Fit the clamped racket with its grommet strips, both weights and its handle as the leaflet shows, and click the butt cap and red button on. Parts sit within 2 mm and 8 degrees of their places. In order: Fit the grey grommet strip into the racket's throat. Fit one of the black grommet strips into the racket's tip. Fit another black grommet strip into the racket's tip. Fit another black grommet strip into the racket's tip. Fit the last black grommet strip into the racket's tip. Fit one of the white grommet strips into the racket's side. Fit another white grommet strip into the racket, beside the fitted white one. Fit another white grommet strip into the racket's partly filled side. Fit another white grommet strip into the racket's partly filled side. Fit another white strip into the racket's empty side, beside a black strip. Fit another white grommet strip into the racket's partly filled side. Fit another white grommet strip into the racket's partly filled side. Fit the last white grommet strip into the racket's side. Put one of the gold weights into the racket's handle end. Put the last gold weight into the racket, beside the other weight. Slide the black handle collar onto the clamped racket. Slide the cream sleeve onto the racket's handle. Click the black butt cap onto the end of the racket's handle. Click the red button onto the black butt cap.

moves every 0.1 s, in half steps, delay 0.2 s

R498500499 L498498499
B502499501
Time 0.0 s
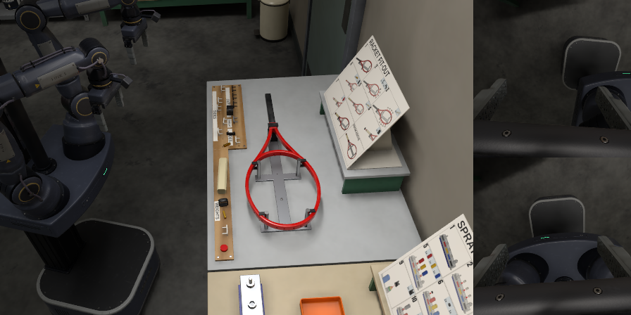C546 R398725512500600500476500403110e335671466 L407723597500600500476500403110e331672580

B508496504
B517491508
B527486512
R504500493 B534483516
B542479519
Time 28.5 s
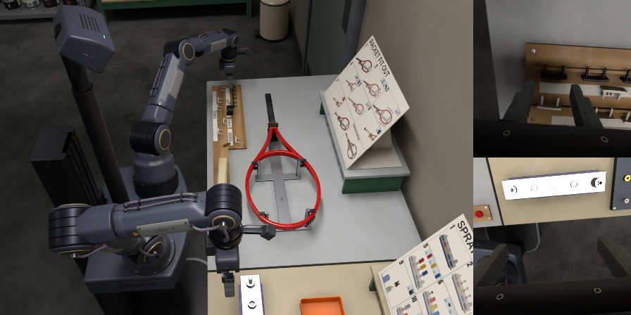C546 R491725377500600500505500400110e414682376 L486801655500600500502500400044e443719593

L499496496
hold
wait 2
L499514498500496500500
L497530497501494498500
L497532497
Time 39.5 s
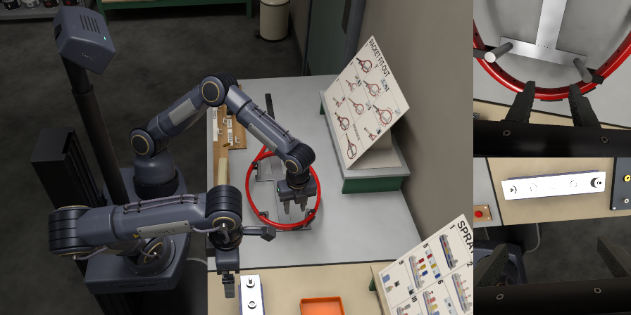C546 R491725376500600500505500400110e414683376 L538780468501600500599499513041e481694515

L463496625502534501500
L463500625502532501500
L463502627500532500500
L462504629499534502500
L462504629499534502500
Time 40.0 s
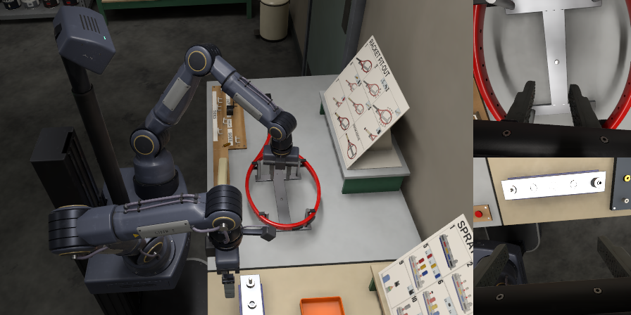C546 R491725376500600500505500400110e414683376 L528780500501600500598499482041e468686538

L463506625502534501500
L463506627502534501500
L463508627502534501500e450496549
L466508623500532500500
L463510627500534500500
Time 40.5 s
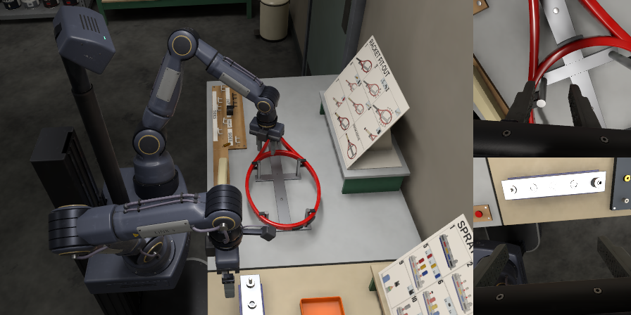C546 R491725376500600500505500400110e414683376 L519781533501600500588499453041e453683553

L464510623502534501500
L463512627502534501500
L463512625500534500500
L463514627500534500500
L464514621502534501500
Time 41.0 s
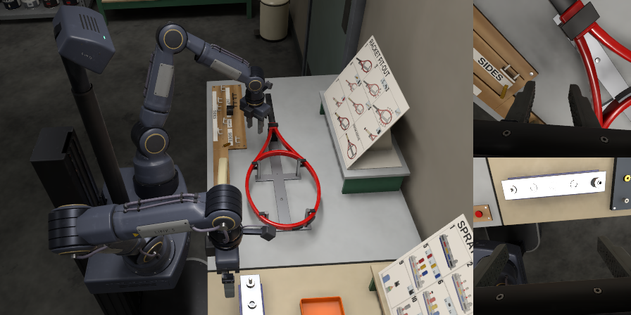C546 R491725376500600500505500400110e414682376 L509785567501600499570499428041e443684561

L464514623502534501500
L463516627502534501500
L464518623500534500500e493530542
L464520623500534500500e494536546
L463520625502534501500e498540549
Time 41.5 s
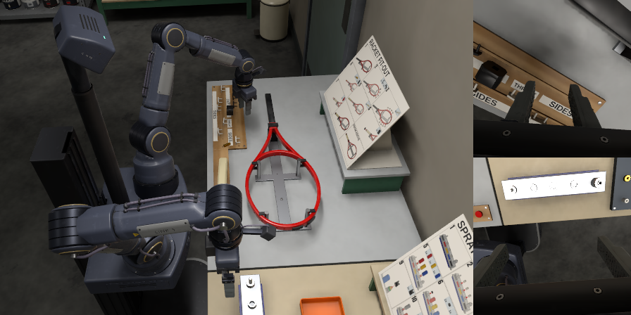C546 R491725376500600500505500400110e414683376 L500789599500600499545499411041e441689569

L464522621502534501500
L465524619502534501500
L468526607501530498500
L471528594501528498500
L479528563502520501500
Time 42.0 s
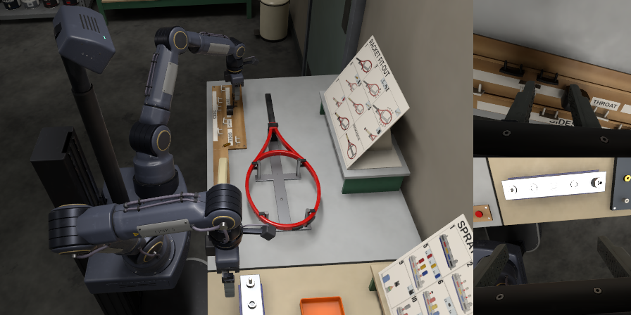C546 R491725377500600500505500400110e414683376 L491796631500600499516499401041e441701583

L488522536502512501500
L494510515502506501500
L497502503
hold
hold
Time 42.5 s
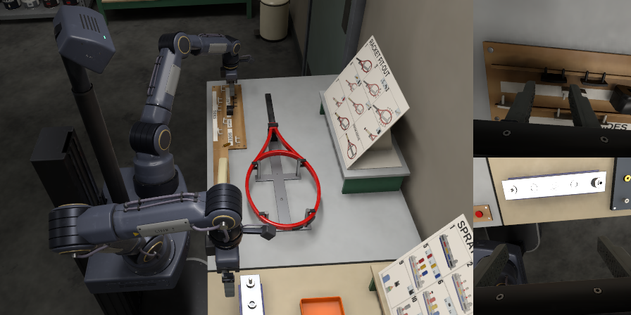C546 R491725377500600500505500400110e415683376 L488801641500600500505500400041e441708588

hold
hold
L499496496
hold
hold
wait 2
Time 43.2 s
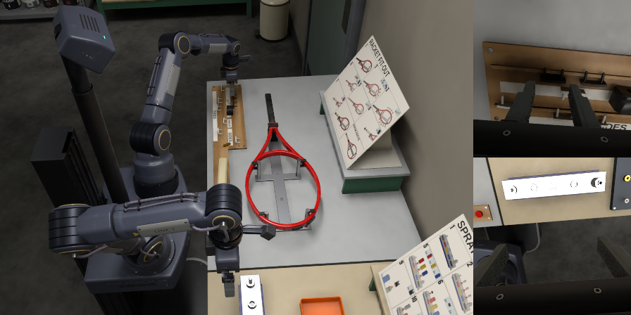C546 R491725377500600500505500400110e415683376 L488800640500600500506500400041e441708587

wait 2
L501514498
L502530499
L502532499
L501522498
L499508498
L498502499
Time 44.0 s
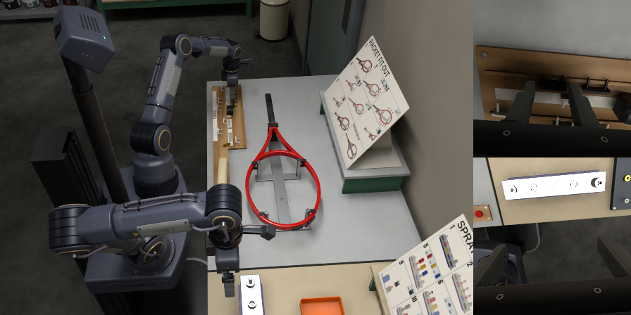C546 R491725377500600500505500400110e415683376 L489806640500600500506500400041e443711589

hold
L498498499500500500460
hold
hold
hold
hold
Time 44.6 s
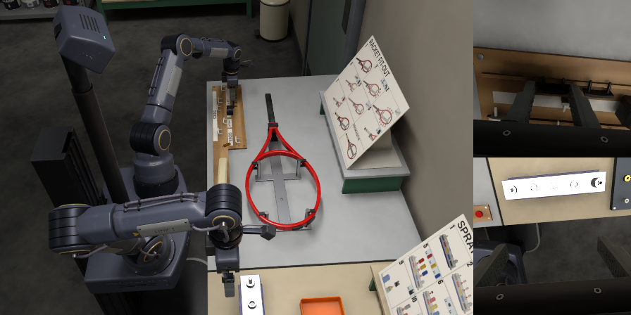C546 R491725377500600500505500400110e415683376 L489807640500600500506500400036e443711589

hold
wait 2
L499476496
L499456489
L506448462501494498500
L512454429500486500500
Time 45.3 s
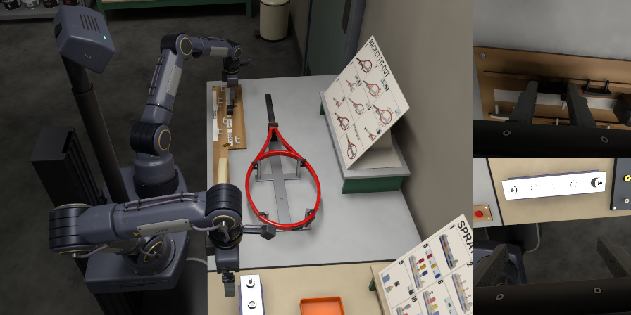C546 R491725377500600500505500400110e415683377 L489802640500600500506500400035e442708588

L519458397500480500500
L521462379500478500500
L520466375498476499500
L521468371498474499500e486452451
L522472369498474499500
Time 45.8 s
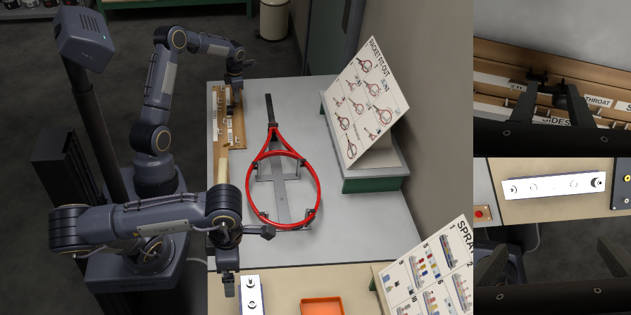C546 R491725377500600500505500400110e415683376 L494792614500600501523501403035e440692574

L522476369498476501500
L524476368498476499500
L523478372500476500500
L522478369500474500500
L521482371498474499500
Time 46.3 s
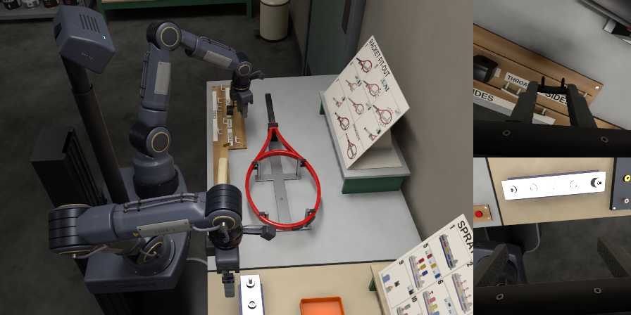C546 R491725377500600500505500400110e415682376 L501786579500600501544500410035e438683563

L524482368498474499500
L524484370498474501500
L523484372498476499500
L523486372500476500500
L522486369500474500500e544506483
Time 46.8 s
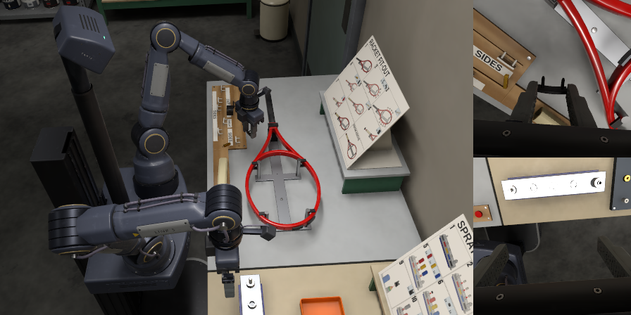C546 R491725376500600500505500400110e414682376 L507782545500600500563500423035e442681556

L524488370498474499500
L523490372498474499500
L524490370498474499500
L521492371498476499500
L522494367498476499500
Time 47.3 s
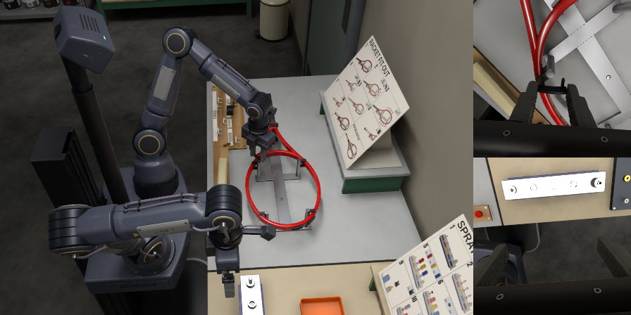C546 R491725376500600500505500400110e414683376 L514779511500600500579501439035e456683548

L524496370501474498500
L524498370501474498500e563522426
L523502372498476499500
L524506370498476499500
L523512372498474499500
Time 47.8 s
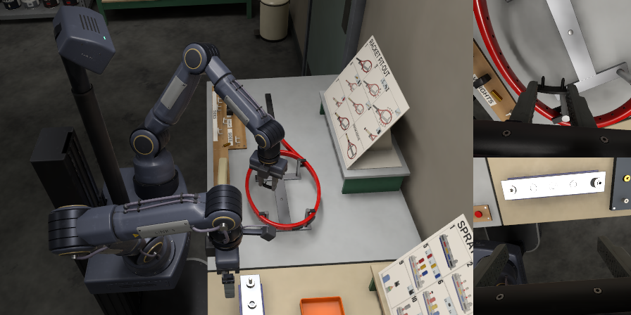C546 R491725376500600500505500400110e414682376 L521778476500600500591501459035e473688529

L523520374499474498500
L521534398501478498500
L515544419499482498500e531546430
L510546461498490499500
L504542491498496499500
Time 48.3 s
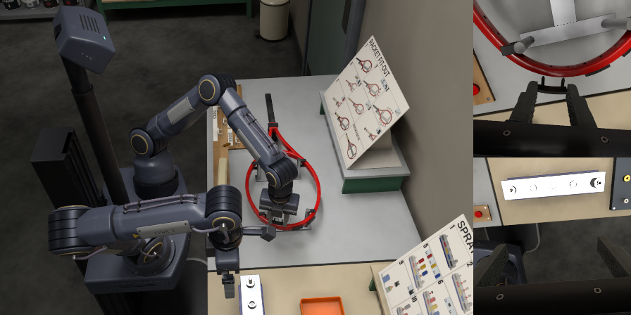C546 R491725376500600500505500400110e414683376 L526786446500600501598501479035e483698505

L502526507
hold
hold
L498498501
hold
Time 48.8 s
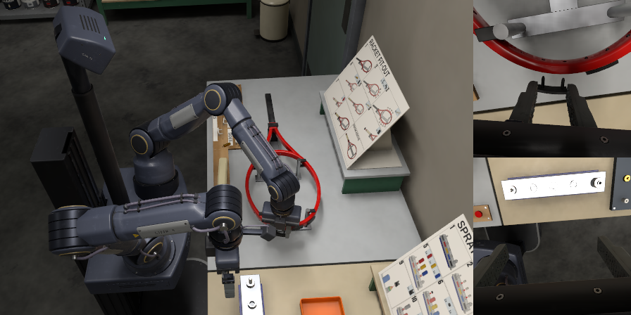C546 R491725376500600500505500400110e414683376 L527792445500600500598500480035e485701503

hold
L497498503
L497500505
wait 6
L499498504
L500496506498498499500
L500496508
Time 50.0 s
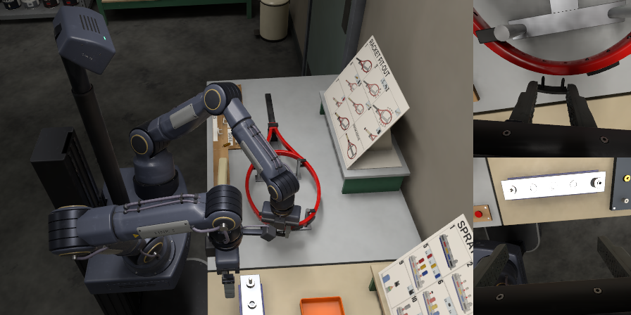C546 R491725376500600500505500400110e414683376 L527792446500600500598500480035e485701504

L499498512
L501500513
L501500513
L501498513
L499498510
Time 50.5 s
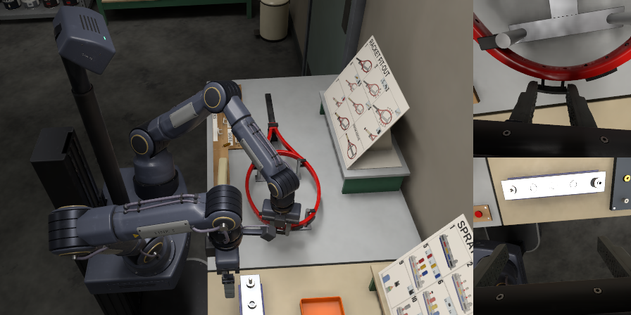C546 R491725376500600500505500400110e414683376 L528792448500600499598500481035e485701506

hold
hold
L498498501500500500510
L498498501500500500506
hold
hold
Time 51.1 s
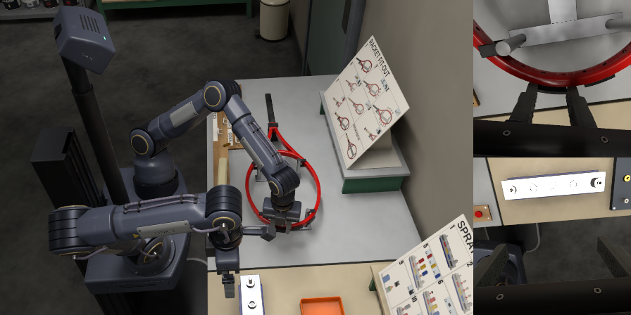C546 R491725376500600500505500400110e414683376 L528792449500600499598500481035e485700506

hold
L497500495
L497502489
L494502484
L493502486
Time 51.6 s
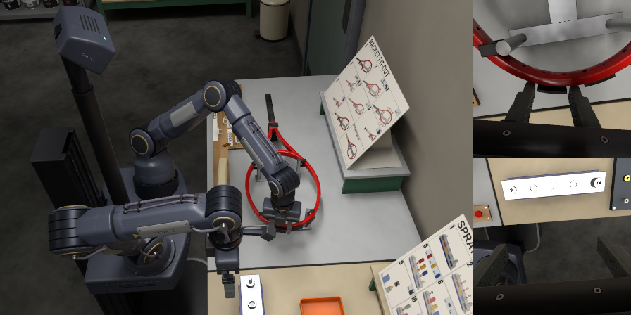C546 R491725376500600500505500400110e414683376 L528792448500600499598500481041e485701505

L496502491
hold
hold
L498498501498500499477
hold
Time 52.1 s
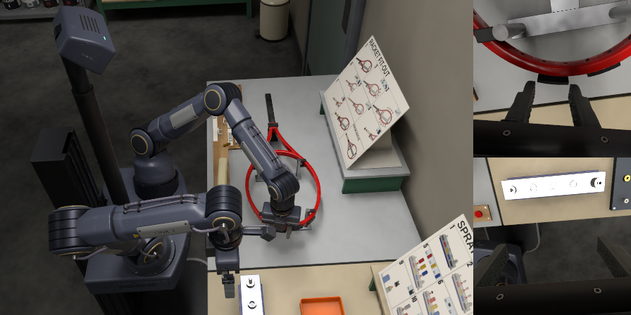C546 R491725376500600500505500400110e414683376 L527793445500600499598500481041e485701504

hold
hold
hold
hold
hold
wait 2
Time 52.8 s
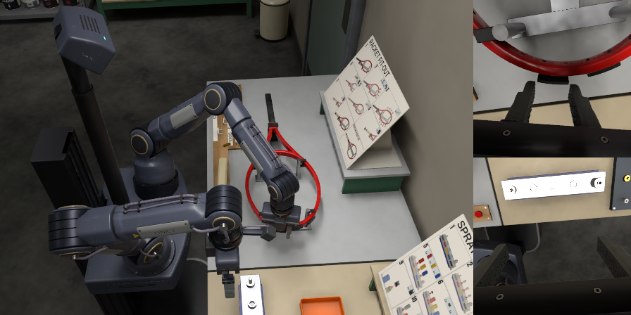C546 R491725376500600500505500400110e414683376 L527793445500600499598500481031e485701504

hold
hold
L498498508
L501498513
L502498515
L500500516
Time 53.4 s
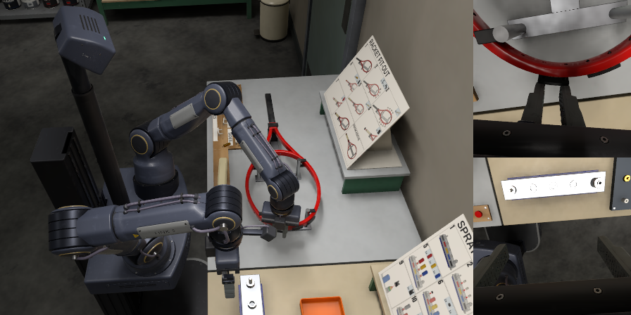C546 R491725376500600500505500400110e414683376 L527792446500600499598500481018e485701505

L499500512
hold
hold
L498480499502502501500
L494462498502504501523
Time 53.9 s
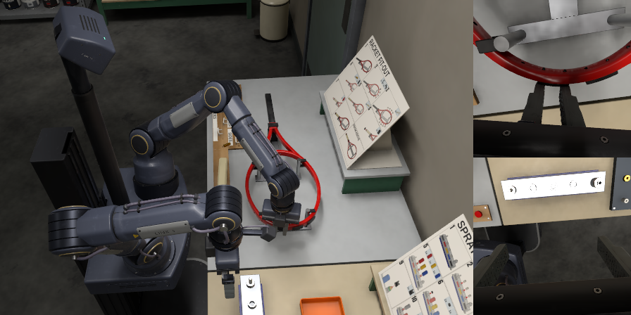C546 R491725376500600500505500400110e414683376 L528793448500600498598500481018e485701506

L488448522501508498500
L481450557501514498500e477464556
L476458593500522500500
L474472615500524500500
L471482627500526500500
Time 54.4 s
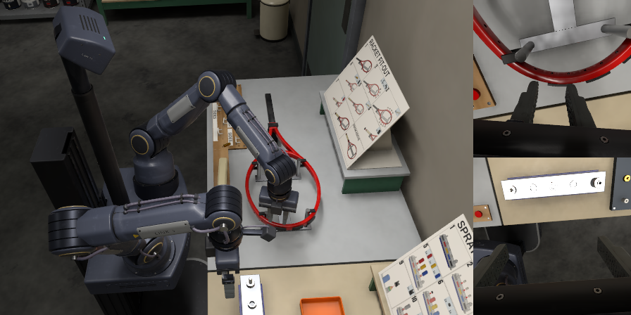C546 R491725376500600500506500400110e414683376 L524782458500600499596500471041e480693516

L470488629500526500500
L471494627500526500500e450478588
L471498627502526501500
L472502629501526502500
L473502625501524502500
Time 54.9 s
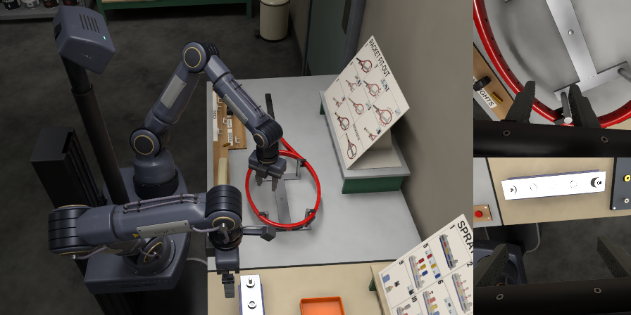C546 R491725376500600500505500400110e414683376 L517779491501600499586499449041e466685540

L473504627500526500500
L471506627500526500500
L471508625502526501500
L473510627502526501500
L473510625502526501500
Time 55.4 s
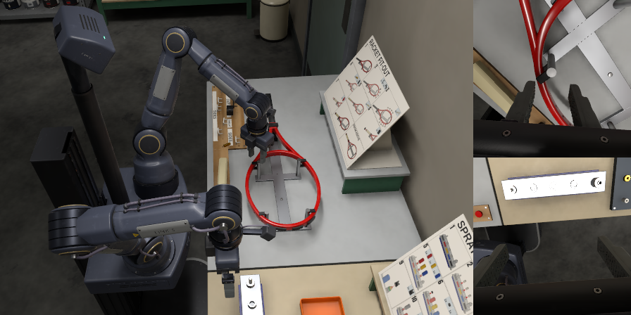C546 R491725376500600500505500400110e414682376 L510781524500600499572499430041e449682553

L473512627500526500500
L471512625500526500500
L473514627502526501500
L474514623502524501500e479508524
L473516627502526501500e485512527
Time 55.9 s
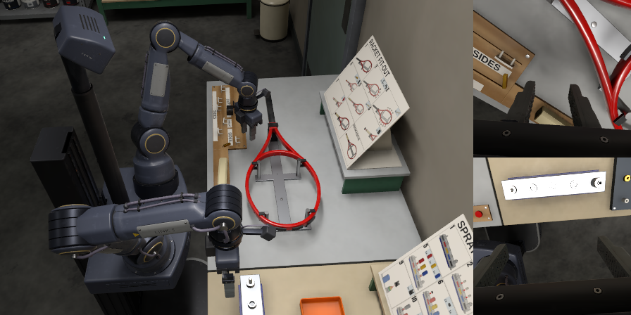C546 R491725376500600500505500400110e415682377 L504784557500600499554499416041e439681558

L473518627501526498500e492516529
L473520625501526498500
L473520625502526501500
L474520621502526501500
L474524623502526501500
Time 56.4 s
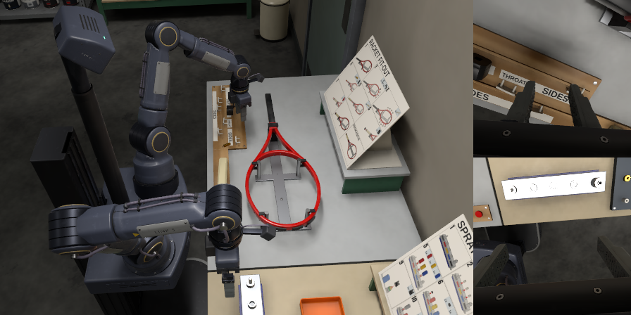C546 R491725377500600500505500400110e415683376 L497789590500600499533499406041e437686567

L472528621501526498500
L477530610501524498500
L480530594502522501500
L486528569502518501500
L491526543502512499500
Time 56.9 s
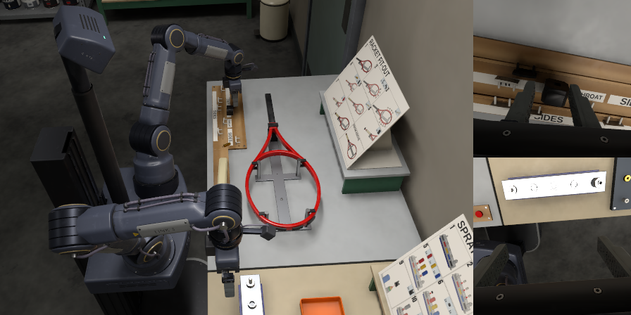C546 R491725377500600500505500400110e414683376 L491797620500600499511499401041e440696579

L495514517
hold
hold
hold
hold
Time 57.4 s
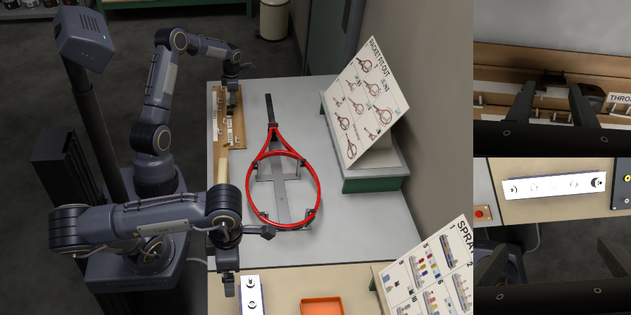C546 R491725377500600500505500400110e415683376 L489801626500600500506500400041e440700582

hold
hold
L501498496
Le497504505
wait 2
L498498499500500500500
hold
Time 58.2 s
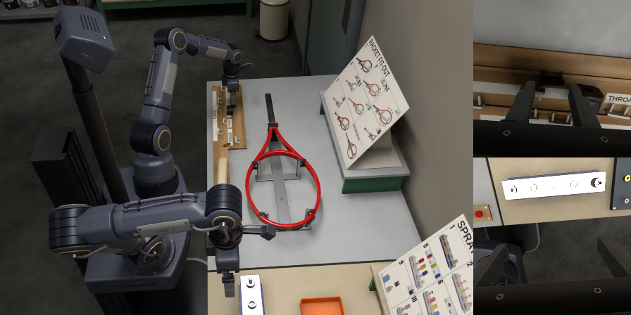C546 R491725377500600500505500400110e415683377 L490801626500600500506500400041e439700582

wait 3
L498514499500502500500
L498530499
L498532499
L498520499
L496510499
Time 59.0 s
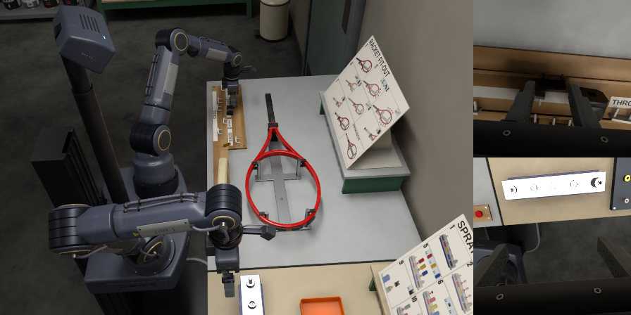C546 R491725377500600500505500400110e414683376 L490805626500600500505500400041e441703584

hold
L498498499
L501498498500500500460
hold
L498498499
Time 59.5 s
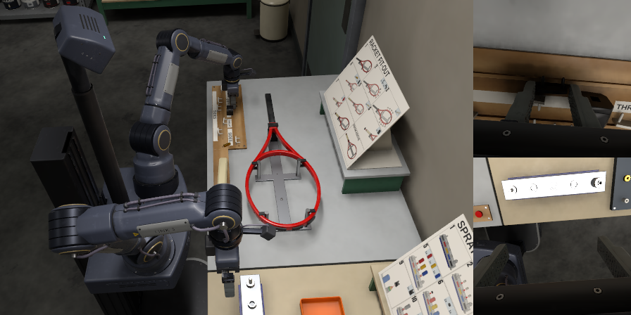C546 R491725377500600500505500400110e414683376 L490807626500600500505500400041e441703584

hold
hold
hold
L499472498
L500444492
L502420468500494500500
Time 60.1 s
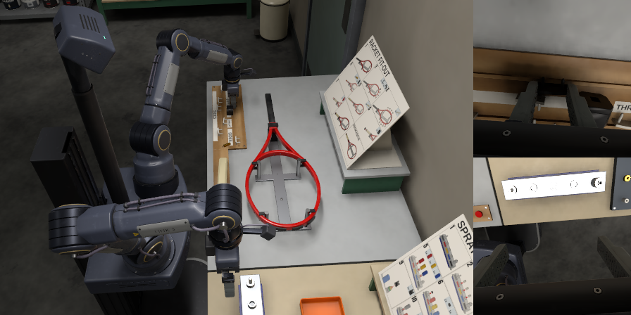C546 R491725377500600500505500400110e415683376 L490807626500600500505500400035e441702584

L506412439500488500500
L508418413500484500500
L509430395500484500500
L513442381498484499500
L514452375498484499500
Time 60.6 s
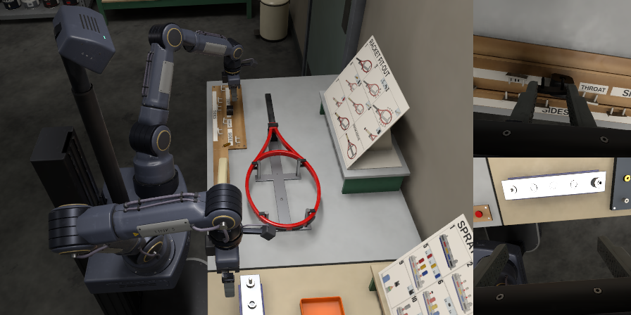C546 R491725377500600500505500400110e415683377 L491787612500600500514500401035e435688570

L514460375498484499500
L513464373500482500500
L513470373498482501500
L515474374498484501500
L516478370498484499500
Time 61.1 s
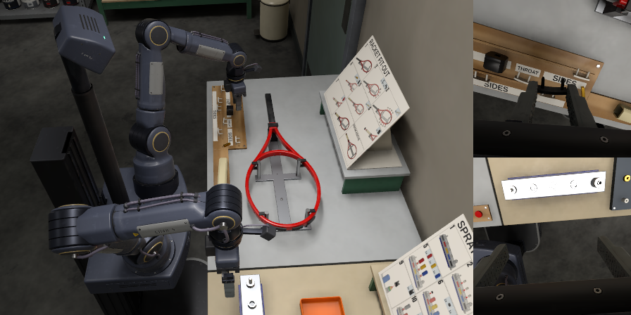C546 R491725376500600500505500400110e415683377 L495775580500600501529501404035e429679557

L513480371500484500500
L513484373498484499500
L516486370498484499500
L515490372498484499500e535508507
L516490370500484500500
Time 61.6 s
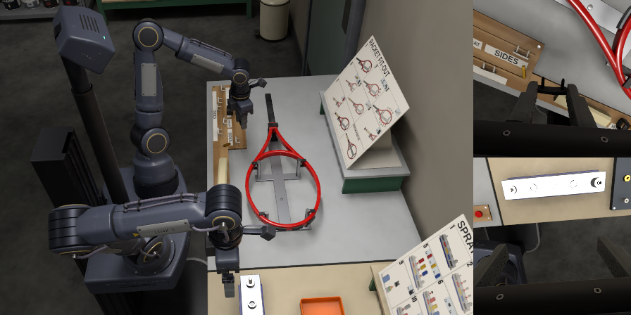C546 R491725376500600500505500400110e415683377 L499770546500600500543500410035e430677554

L516494370498482499500
L516496370498482499500
L514500369498482499500
L515504372498484499500
L515506374498484499500
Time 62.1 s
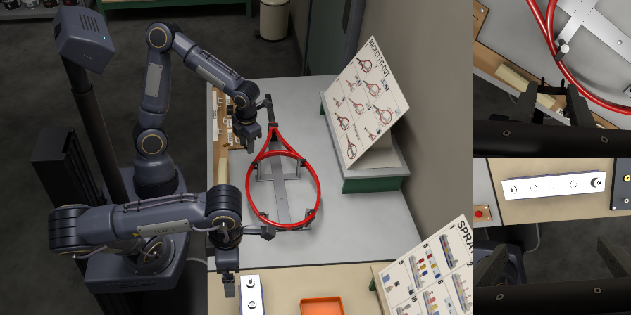C546 R491725376500600500505500400110e414683376 L504769511500600501556501417035e447681552

L515510372498484499500
L515516372499482498500e584526431
L515524372499482498500
L515534380498484499500
L514544384498484499500
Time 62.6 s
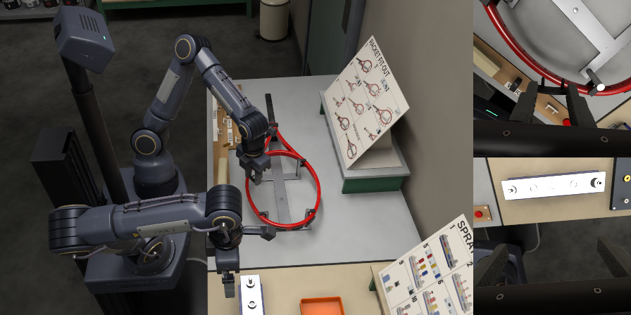C546 R491725376500600500505500400110e414683376 L508772477500600500568500427035e469686536

L514558407501484498500
L511568433499486498500
L509566467498492499500e534536464
L506552493e526528488
L503528505
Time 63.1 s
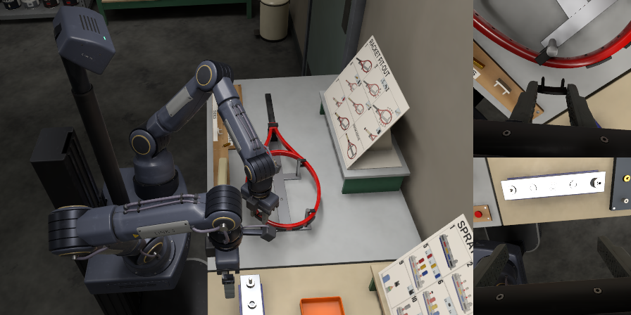C546 R491725376500600500505500400110e414683376 L512786452500600500577500436035e482696516

L501508504
hold
hold
hold
hold
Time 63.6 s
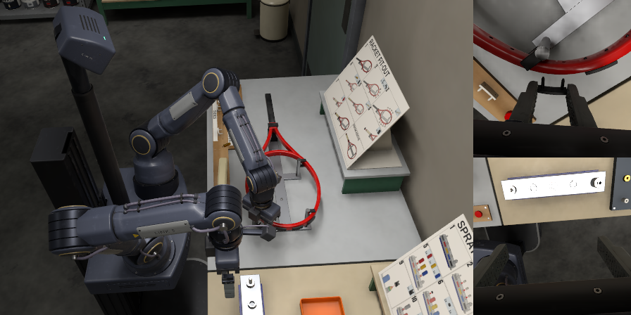C546 R491725376500600500505500400110e414683376 L513792452500600500577500437035e484698516

L497498503
L497498505
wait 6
L499500504
L500500506
L504500509
L506498510
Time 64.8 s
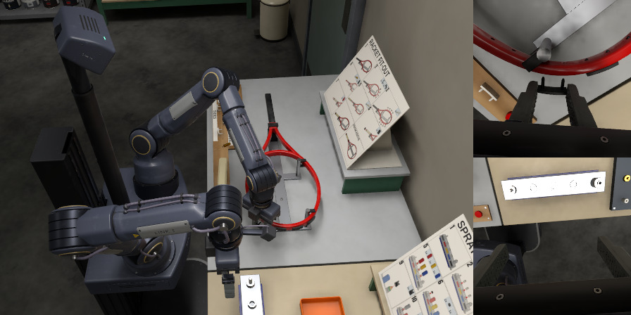C546 R491725376500600500505500400110e414683376 L513792453500600500577500437035e484698517

L506498510
L505498512
L505498512
hold
hold
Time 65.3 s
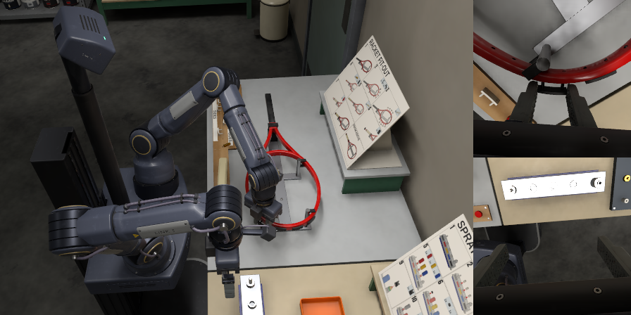C546 R491725376500600500505500400110e414683376 L514792455500600500577500437035e484698518

L499500502501498498510
L499500502501498498506
hold
hold
L496498501
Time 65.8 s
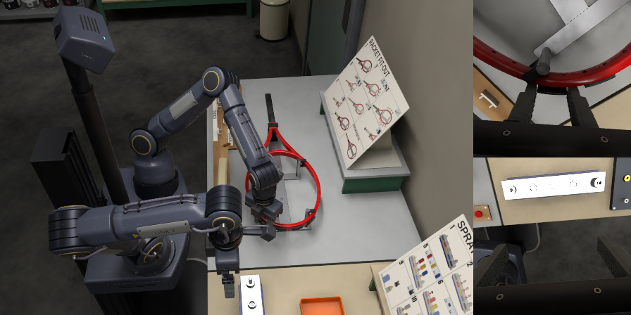C546 R491725376500600500505500400110e414683376 L515792455500600500578500437041e484698518

L491500496
L488500489
L487502486
L487502488
hold
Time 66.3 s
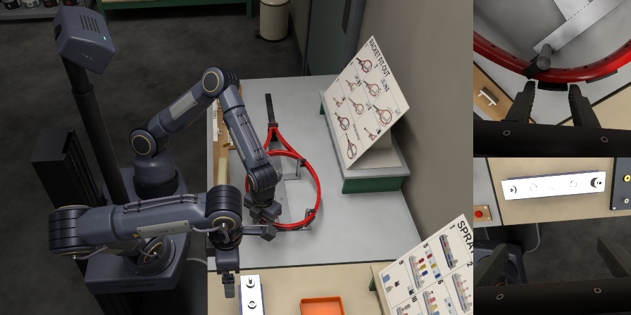C546 R491725376500600500505500400110e414683376 L513792453500600500578500437041e484697516

hold
L498500501498500499477
hold
hold
hold
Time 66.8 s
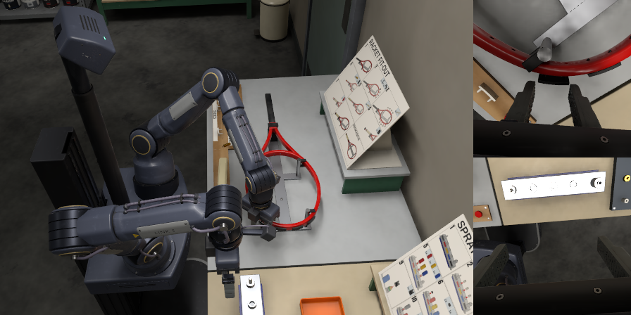C546 R491725376500600500505500400110e414683376 L512793452501600500578499437036e483697516

hold
L501498504
L504498509
L507498512
L509498513
